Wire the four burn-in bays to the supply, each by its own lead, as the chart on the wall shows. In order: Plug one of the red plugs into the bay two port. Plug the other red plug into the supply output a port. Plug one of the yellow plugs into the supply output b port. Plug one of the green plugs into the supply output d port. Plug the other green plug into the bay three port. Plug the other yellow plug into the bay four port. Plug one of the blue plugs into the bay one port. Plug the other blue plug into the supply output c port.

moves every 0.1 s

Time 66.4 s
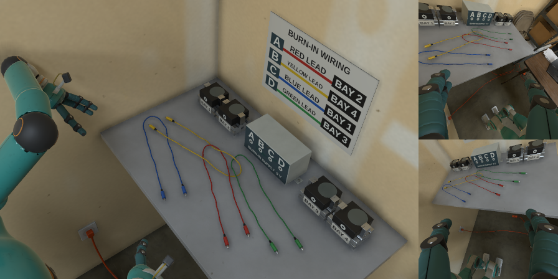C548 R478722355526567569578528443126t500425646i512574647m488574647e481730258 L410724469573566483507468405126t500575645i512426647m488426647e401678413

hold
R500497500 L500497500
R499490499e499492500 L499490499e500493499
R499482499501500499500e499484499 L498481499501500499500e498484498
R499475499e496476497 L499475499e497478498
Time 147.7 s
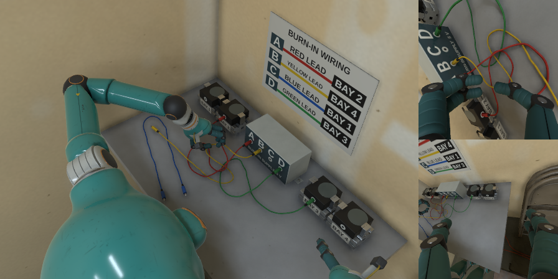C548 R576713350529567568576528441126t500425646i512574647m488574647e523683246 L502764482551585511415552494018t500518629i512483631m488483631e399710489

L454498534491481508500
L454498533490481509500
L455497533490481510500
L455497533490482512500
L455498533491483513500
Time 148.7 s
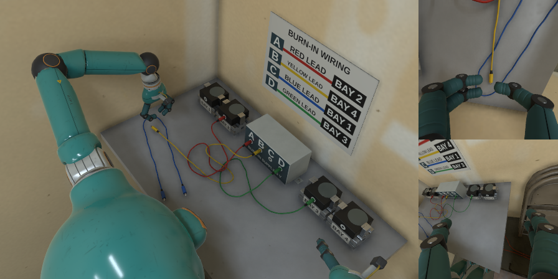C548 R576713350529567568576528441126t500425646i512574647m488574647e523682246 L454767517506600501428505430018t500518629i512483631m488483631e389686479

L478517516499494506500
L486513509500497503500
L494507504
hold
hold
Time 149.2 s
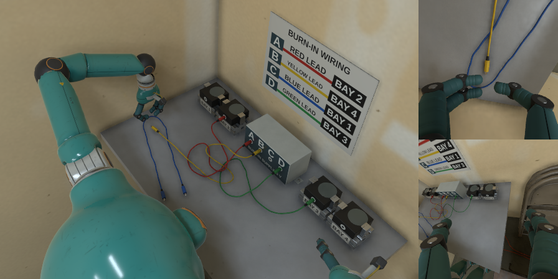C548 R576713350529567568576528441126t500425646i512574647m488574647e523682246 L447773522500600500433500426018t500518629i512483631m488483631e389690481

L500500500
L501503499t500504500i500496500m500496500
L509516494500504500500
L516530490500507500500t500503500m500497500
L512531493500505500500
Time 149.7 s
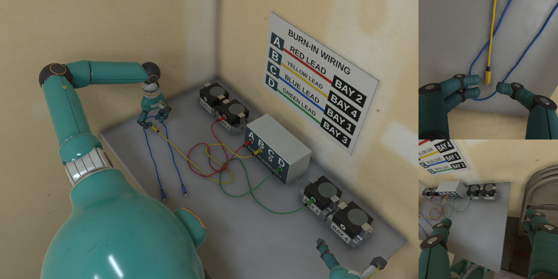C548 R576713350529567568576528441126t500425646i512574647m488574647e523682246 L451781519500600500428500430024t500521629i512480631m488480631e390697483

L504524498
L500517500
L500514499
L500509500
L500506500
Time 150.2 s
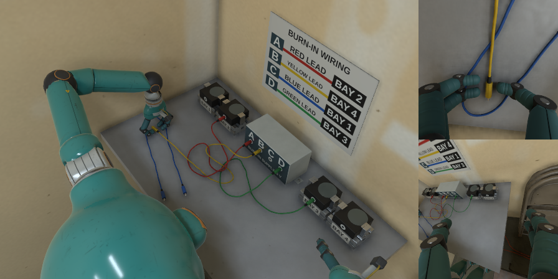C548 R576713350529567568576528441126t500425646i512574647m488574647e523682246 L452789519500600500428500431025t500521629i512480631m488480631e390704484

L500503500
hold
hold
L500501500
L500503500
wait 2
Lt500494500i500503501m500504500
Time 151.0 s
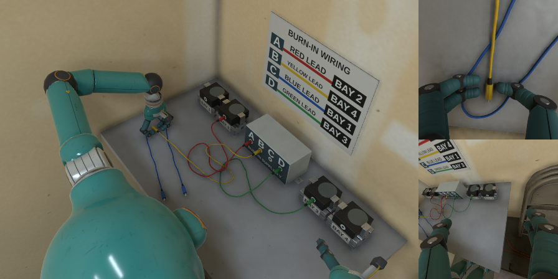C548 R576713350529567568576528441126t500425646i512574647m488574647e523682246 L452790519500600500428500431024t500521629i512480630m488480630e390705485

Li500504501m500505500
Lt500494500
Li500504500m500505500
Lt500498500i500504500m500505500
Lt500498500i500504500m500505500
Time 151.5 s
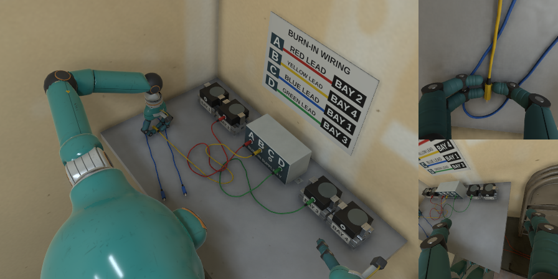C548 R576713350529567568576528441126t500425646i512574647m488574647e523682246 L452790519500600500428500430013t500515629i512484630m488487630e390705485

Lt500497500i500504500m500505500
Lt500502500i500504501m500499500
Li500504501
Li500504501
Li500505500
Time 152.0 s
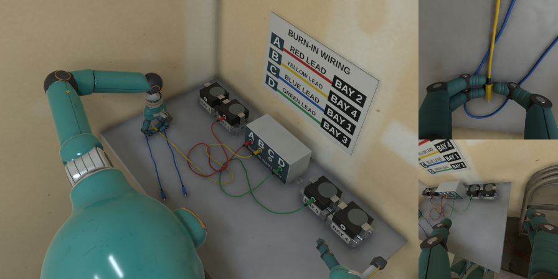C548 R576713350529567568576528441126t500425646i512574647m488574647e523682246 L452790519500600500428500430011t500516629i512489630m488487630e390705485

hold
Li500505500
hold
Li500504500
Lt500497499i500501499m500501499
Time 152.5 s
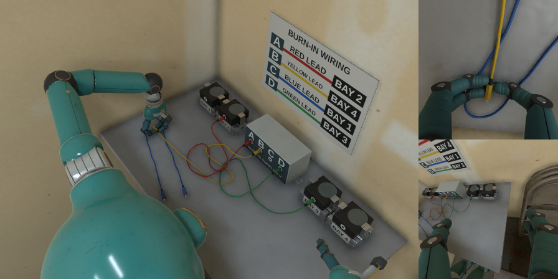C548 R576713350529567568576528441126t500425646i512574647m488574647e523682246 L452790519500600500428500430010t500516629i512493630m488487630e390705485

Lt500491496i500505497m500506497
Lt500487493i500508495m500510495
L499501500t500486492i500510494m500511495
L499496499
L499490499500501500500i500511495
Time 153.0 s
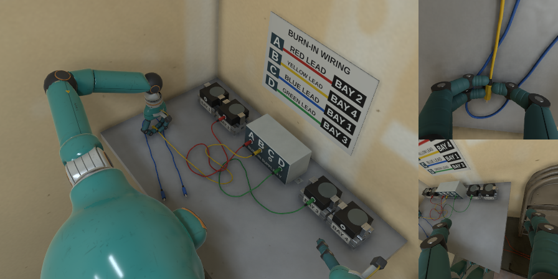C548 R576713350529567568576528441126t500425646i512574647m488574647e523682246 L452789519500600500428500430005t500513628i512493629m488489630e390704484

L500479500500502499500t500488493m500510495
L501468499500504497500
L505459496501507494500
L511456490502509492500
L522462479502511490500t500487492i500511493m500511494
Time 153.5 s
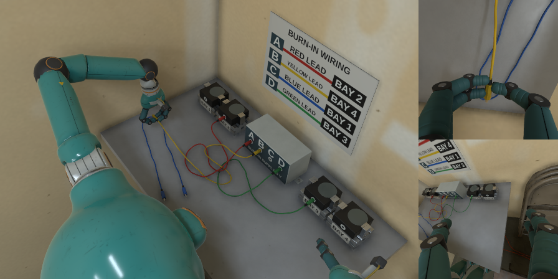C548 R576713350529567568576528441126t500425646i512574647m488574647e523682246 L454771517508600502422508438005t500513629i512494630m488489630e389687479

L533473469503513488500e500472487
L540486463504514487500e499487493
L543496461505514487500
L544501461505515488500
L545502460505516488500
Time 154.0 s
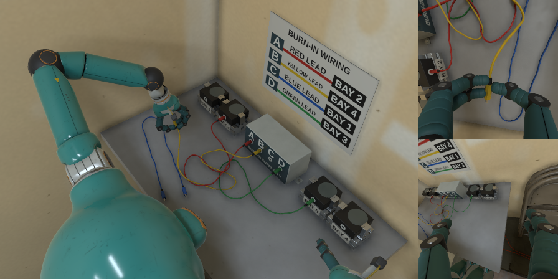C548 R576713350529567568576528441126t500425646i512574647m488574647e523682246 L475764498531595505413531462004t500513629i512494630m488489630e389682477

L545501460506516489500
L545501460507516490500
L545501461507515491500
L546501461507516491500
L546501460506516493500e541550517
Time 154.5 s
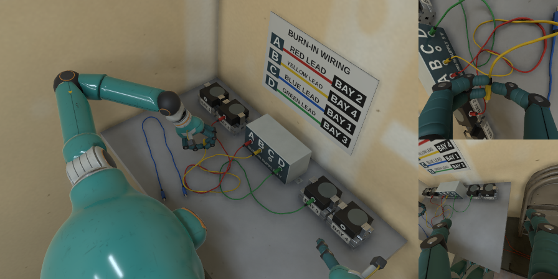C548 R576713350529567568576528441126t500425646i512574647m488574647e523682246 L500764476549587505413550493004t500513629i512494630m488489630e398710488

L546501460506516494500
L546501460506517496500
L545501460506517497500
L545500460505517498500
L546500460504517500500
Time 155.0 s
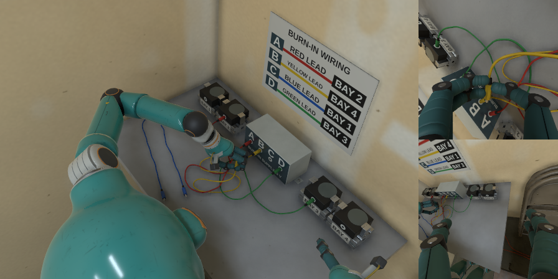C548 R576713350529567568576528441126t500425646i512574647m488574647e523682246 L525764454556583497420555526004t500513629i512494630m488489630e429730492

L546500460503517501500
L546500460502517501500
L545500461501517502500
L546500461500516503500
L546500461499516504500
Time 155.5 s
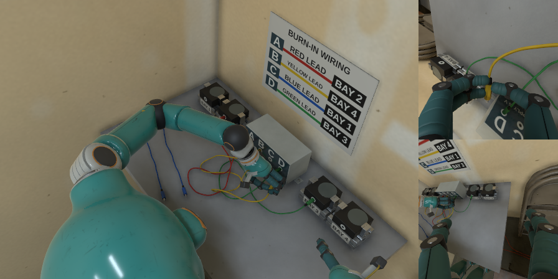C548 R576713350529567568576528441126t500425646i512574647m488574647e523682246 L550764432550585483431551552004t500513629i512494630m488489630e462733484

L546500461499516504500
L546500461498516503500
L546501462497516503500
L546506463497515503500
L545511465497513502500
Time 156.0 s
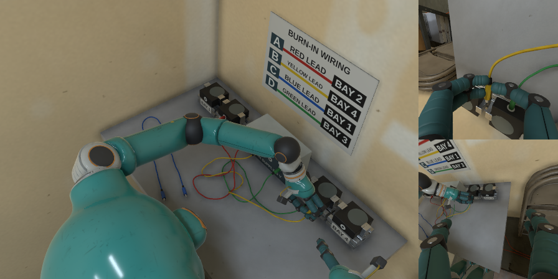C548 R576713350529567568576528441126t500425646i512574647m488574647e523682246 L575765411536587467446548569004t500513629i512494630m488489630e489730464

L539519473497511501500
L531524482498508500500
L521523491499504500500
L512518496
L505510500500500499500
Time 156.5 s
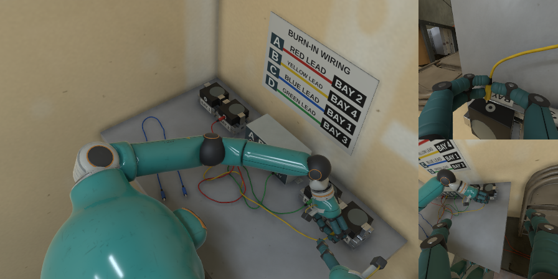C548 R576713350529567568576528441126t500425646i512574647m488574647e523682246 L590775401529587459454550574004t500513629i512494630m488489630e501730446

hold
hold
hold
L501500500500499500500
L502499502499496501500
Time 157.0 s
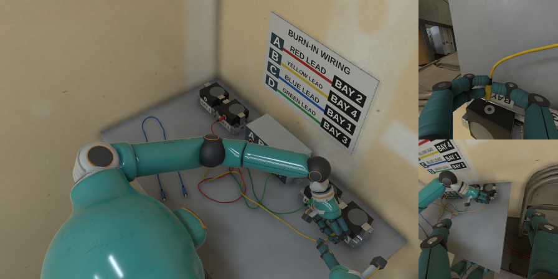C548 R576713350529567568576528441126t500425646i512574647m488574647e523683246 L590776401530586460454550573004t500513629i512494630m488489630e501731446

L503499503498493503500
L504499504498492503500
L504499504499494502500
L504499504
L504499503
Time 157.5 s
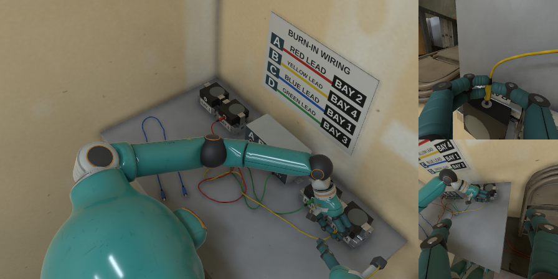C548 R576713350529567568576528441126t500425646i512574647m488574647e523683246 L592776403531587461445550567004t500513629i512494630m488489630e502730445

L505500504
L505500504
L505500505
L506500506
L506500507
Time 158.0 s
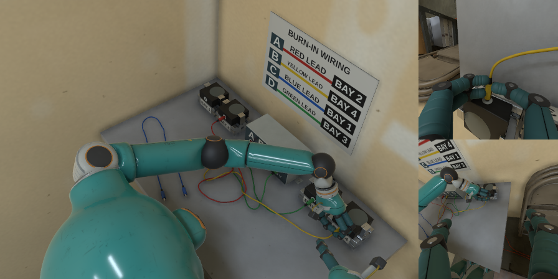C548 R576713350529567568576528441126t500425646i512574647m488574647e523683246 L594776404530587460445550567004t500513629i512494630m488490630e503728442

L507500509
L507500510
L507500510
L507500511
L508500513
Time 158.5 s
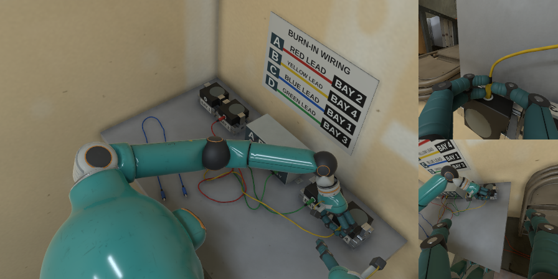C548 R575713349529567568576528441126t500425646i512574647m488574647e523683246 L595776405530587460446550567004t500513629i512494630m488490630e504727441

L509500515
L501501502500500500500
hold
L501502502500500500500
L501501503
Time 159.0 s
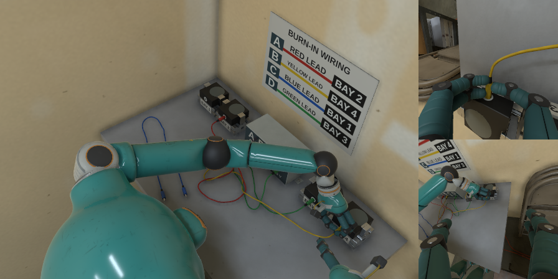C548 R576713350529567568576528441126t500425646i512574647m488574647e523682246 L595776405530587460446550567004t500512629i512494630m488490630e503728442

hold
hold
L500501502500499500500
L499501500
hold
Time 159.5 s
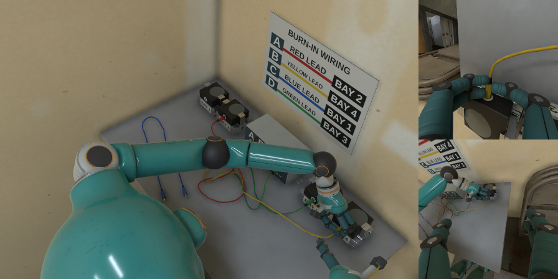C548 R576713350529567568576528441126t500425646i512574647m488574647e523683246 L595776405531586460445550567004t500512629i512494630m488490630e503728442

hold
Lt500487492
Lt500491495i500507496m500507497
Lt500499499i500497499m500499500
Lt500504501i500491500m500495501
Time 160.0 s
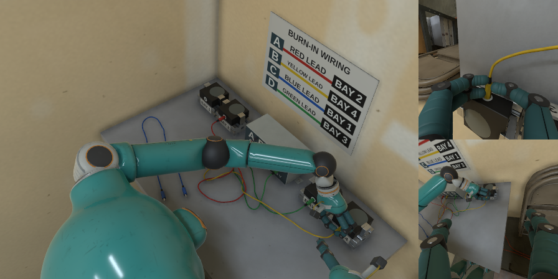C548 R576713350529567568576528441126t500425646i512574647m488574647e523682246 L595776405531587460445550567006t500513629i512492630m488488630e503728442

Lt500505501i500490500m500494501
Lt500506501i500491500m500495500
Lt500503500i500496500
Lt500501500i500499500m500499500
L499498500
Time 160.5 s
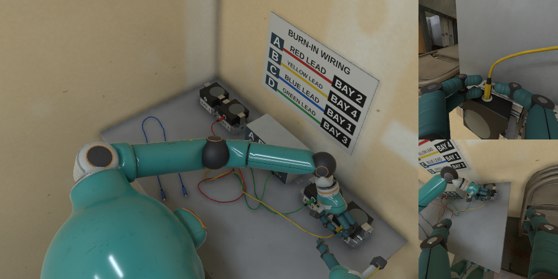C548 R576713350529567568576528441126t500425646i512574647m488574647e523683246 L594776405531587460445550567018t500518629i512483630m488483630e503728442

L495492503501501498500
L489485507503503496500
L482483510505507490500
L476485511507510485500
L470489511509512481500
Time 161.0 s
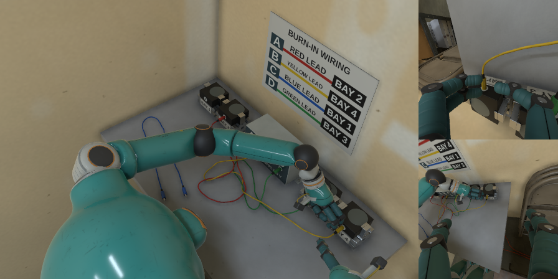C548 R576713350529567568576528441126t500425646i512574647m488574647e523683246 L586768410542583465462552577018t500518629i512483630m488483631e495731456

L466491511512514478500
L462494512515515476500
L459495512518517476500
L457497512521519478500
L456497513525520482500
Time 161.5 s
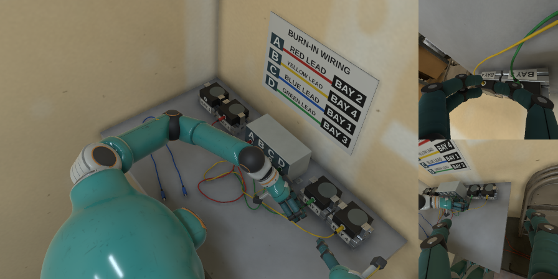C548 R576713350529567568576528441126t500425646i512574647m488574647e523683246 L565765417567570474508528596018t500518629i512483630m488483631e471738478

L456497514527521487500
L456496514528522493500
L457497514528522500500
L460496514526522506500
L463495514524522512500
